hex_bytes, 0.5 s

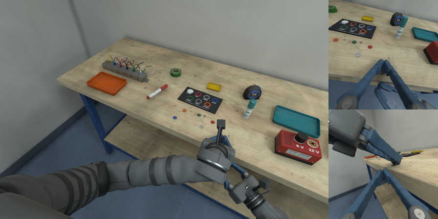R 195 596 327, -54 -10 83, 84 0 54, 0. L 221 559 377, 41 57 71, 87 -3 -48, 0. Camera 577, 0 72 69, 100 0 0

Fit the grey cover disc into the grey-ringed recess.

800800800800800800FFF7E57FE7DA800800800FFF
